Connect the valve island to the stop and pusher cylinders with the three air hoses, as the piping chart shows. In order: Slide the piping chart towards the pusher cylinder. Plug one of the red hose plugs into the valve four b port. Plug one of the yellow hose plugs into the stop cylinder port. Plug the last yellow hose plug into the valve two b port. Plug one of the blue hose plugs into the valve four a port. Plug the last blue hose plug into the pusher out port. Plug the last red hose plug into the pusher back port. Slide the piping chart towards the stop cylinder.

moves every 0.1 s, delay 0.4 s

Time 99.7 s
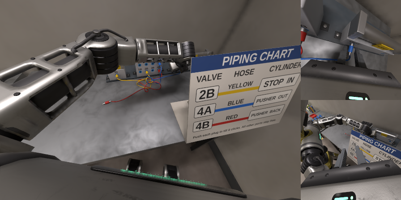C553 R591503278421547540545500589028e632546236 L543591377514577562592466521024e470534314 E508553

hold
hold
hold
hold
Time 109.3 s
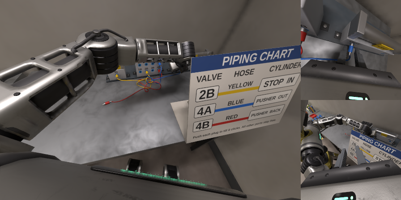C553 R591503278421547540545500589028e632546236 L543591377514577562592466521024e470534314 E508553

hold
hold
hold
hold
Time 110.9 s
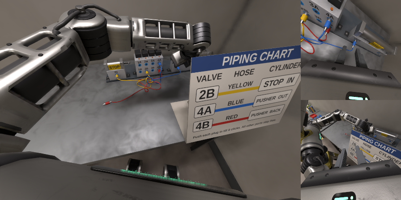C553 R591503278421547540545500589028e632546236 L537575365498580560587472540028e468524315 E508553

L475501484495483503500
L474502484495483502500
L474502484494482502500e493494501
L475501484494483502500e493491501
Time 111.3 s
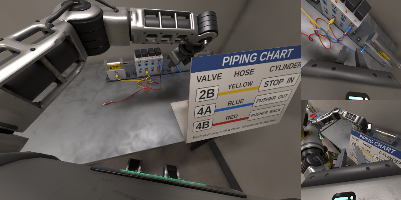C553 R591503278421547540545500589028e632546235 L527572359480584551576480563028e468521314 E508553

L476501484494483502500e491488500
L476502484493483501500e490488500
L478501484494484501500e490490500
L481500486495486500500e490489500
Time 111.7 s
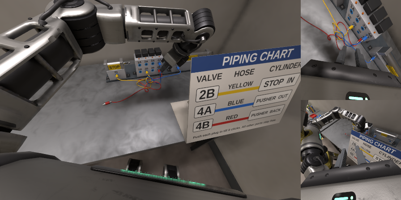C553 R591503278421547540545500589028e632546235 L517572352467586539560487579028e465520315 E508553

L484501489496488500500e491491500
L489501492497492500500e494491499
L494500495498495500500e497493499
L498500498e499496499
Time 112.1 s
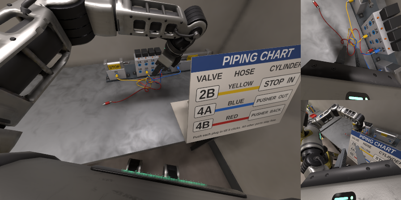C553 R591502278421547540545500589028e632546235 L506572344458588521537496593028e461515315 E508553

hold
L500500500499500500500
hold
hold
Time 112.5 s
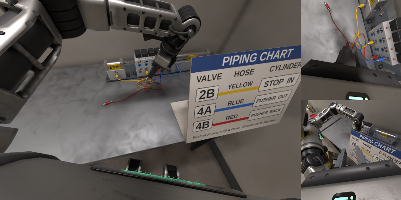C553 R591503278421547540545500589028e631546236 L502573341456589513526499597028e458512315 E508553

B500500505
B500500517
B500500532
R499500501 L498500500 B500500547
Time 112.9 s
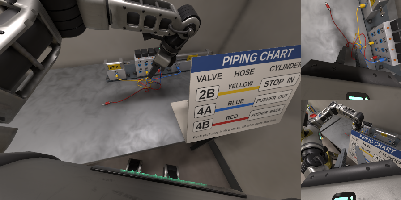C553 R591502278421547540545500589028e632546235 L502573341456589512526500597028e458511315 E508553

B500500559
R499500501 B500500567
B500500571
B500500570
